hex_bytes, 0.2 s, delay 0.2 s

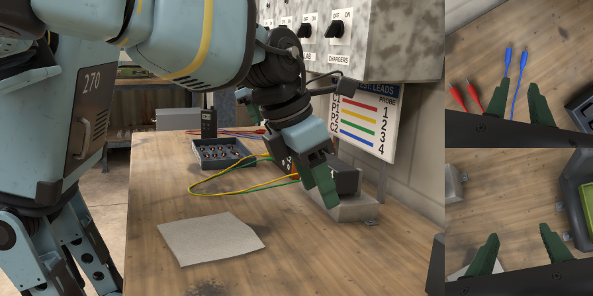R 143 216 518, 41 91 9, 21 0 -98, 60. L 130 287 1355, 34 91 -23, -55 -1 -83, 28. Base. Camera 363, 0 28 96, 100 0 0

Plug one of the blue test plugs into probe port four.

80080080080080080074785681C8F080F818807BF6800800800
